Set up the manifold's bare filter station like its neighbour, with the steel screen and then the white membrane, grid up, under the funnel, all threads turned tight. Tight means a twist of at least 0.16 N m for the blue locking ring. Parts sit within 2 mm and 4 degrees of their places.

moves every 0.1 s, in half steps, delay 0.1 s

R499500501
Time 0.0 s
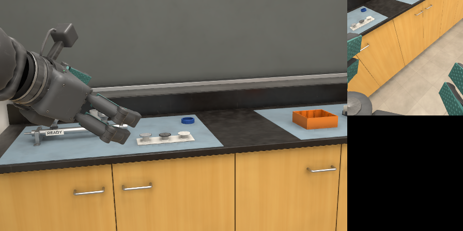C513 R478531404544542579569540440112e369455288

B502500497
B508500489
B515500478
R501500501 B523499468
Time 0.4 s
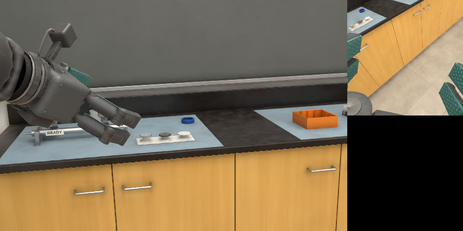C513 R479531401547542578567540438112e367455289

B530499458
R500500500 B537498449
R500500500 B542498441
B547497435
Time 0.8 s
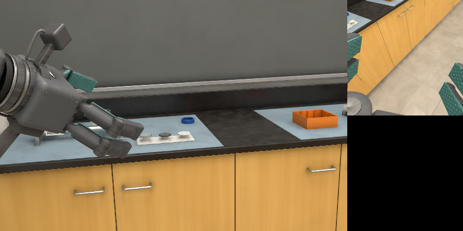C513 R482531387556542571559540430112e358455290

B551497430
B555496425
R502500501 B556496423
B557496421
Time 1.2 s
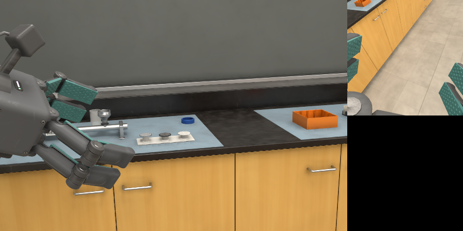C513 R484531363571542557542540419112e342455295

B557496421
B555496424
B553496427
B550497432
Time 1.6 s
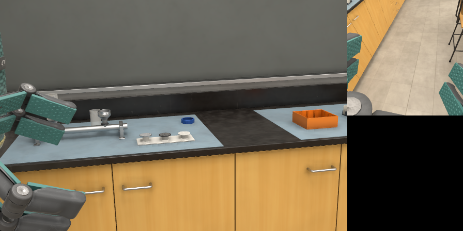C513 R480531337582542539522540411112e326455305

B544497441
B539498446
R498498502 B533498456
B526498464
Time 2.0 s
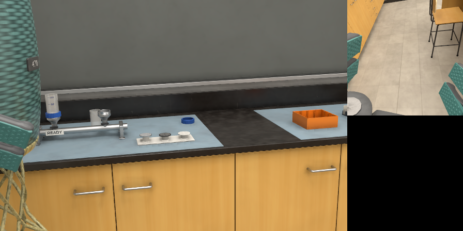C513 R474531319588542524506540409112e315455316

R502500502 B519499475
B511499486
R502498504 B504499495
B500499502
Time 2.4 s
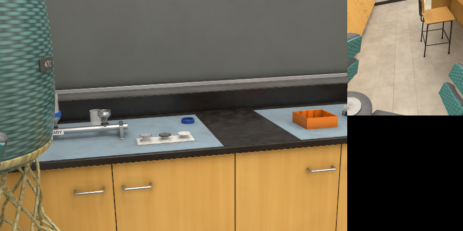C513 R471531313589542518499540409112e312455321

B499499508
B499499514
B500499521
R504500502 B500499528
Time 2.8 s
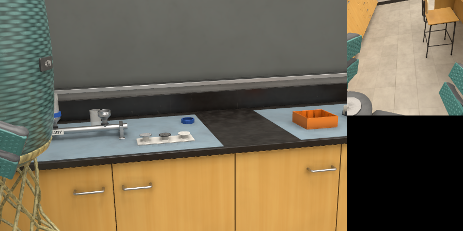C513 R476531316588542521503540409112e316455319

B500499535
B500499540
B500499546
R502500502 B500499551
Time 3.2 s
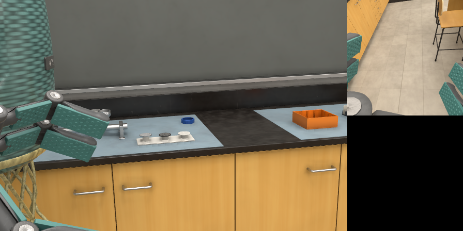C513 R493531327586542531513540409112e332455312

B500499556
B500499559
B500499564
R501498504 B501499568
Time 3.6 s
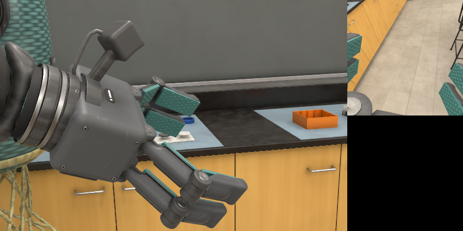C513 R516531348579542545528540413112e359455305

B501499572
B501499575
B500499579
B500499580
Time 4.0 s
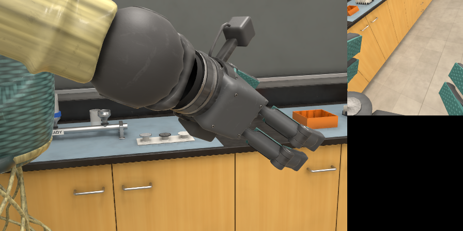C513 R540531380567542561547540421112e395455303

B501499581
B501499584
R500500503 B501499585
B501499585
